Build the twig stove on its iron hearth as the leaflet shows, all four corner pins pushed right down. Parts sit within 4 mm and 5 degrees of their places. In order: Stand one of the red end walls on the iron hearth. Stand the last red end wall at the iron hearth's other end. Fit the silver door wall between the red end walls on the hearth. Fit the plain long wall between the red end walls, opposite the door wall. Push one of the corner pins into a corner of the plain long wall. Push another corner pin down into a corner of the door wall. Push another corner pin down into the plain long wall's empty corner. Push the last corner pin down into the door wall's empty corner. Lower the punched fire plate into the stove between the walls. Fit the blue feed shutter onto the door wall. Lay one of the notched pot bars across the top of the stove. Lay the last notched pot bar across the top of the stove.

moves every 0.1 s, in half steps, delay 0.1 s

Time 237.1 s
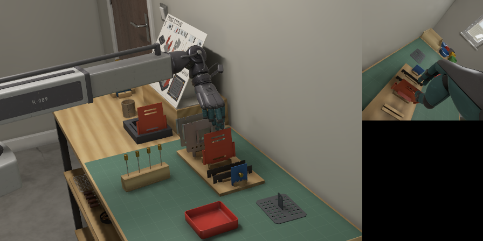C523 R510698698500600501539501408023t514528621i523566623m506567623r491532579l482532570e474648709

hold
R499500501499500501500
R500500500
hold
hold
hold
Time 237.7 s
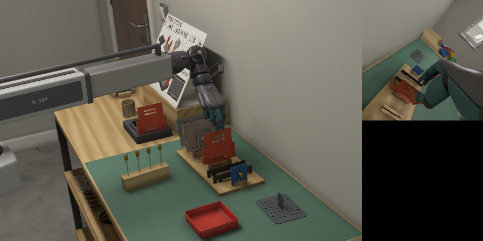C523 R509698698500600500539500408023t514528621i523566623m506567623r491532579l482532570e474648709

R500500503
R500502503
hold
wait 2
R500506500t501502501i500496500m500496500
R500514500t501504501
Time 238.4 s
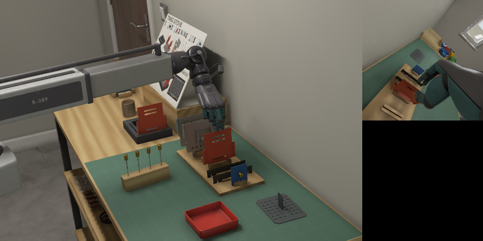C523 R509698698500600500539500408023t514528621i523566623m506567623r491532579l482532570e474648709

R499524501t501500500m501500500
R499532501t501506498i500496499m500497499r500499498l500500499
R500528500t500502500i501500500m500499500r500500499l500500501
R501518499i500501500
hold
